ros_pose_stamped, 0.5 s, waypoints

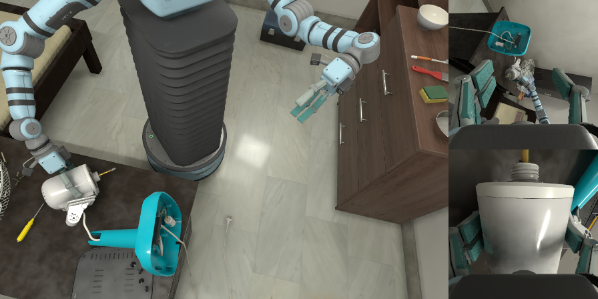R 306 -552 64, 56 11 -82, 83 1 56, 106. L 572 52 398, 11 -92 -38, 7 -38 92, 88. Camera 805 -392 966, -36 32 -88, 54 83 9
right_pose: {position: {x: 0.3060, y: -0.5517, z: 0.0641}, orientation: {x: 0.662, y: 0.688, z: 0.243, w: 0.172}}
right_gripper: {position: 0.1056}
left_pose: {position: {x: 0.5723, y: 0.0517, z: 0.3978}, orientation: {x: 0.829, y: 0.060, z: 0.029, w: 0.555}}
left_gripper: {position: 0.0878}

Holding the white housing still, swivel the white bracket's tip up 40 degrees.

right_pose: {position: {x: 0.3255, y: -0.5697, z: 0.0609}, orientation: {x: 0.640, y: 0.700, z: 0.258, w: 0.184}}
right_gripper: {position: 0.0961}
left_pose: {position: {x: 0.5717, y: 0.0531, z: 0.3982}, orientation: {x: 0.827, y: 0.057, z: 0.028, w: 0.559}}
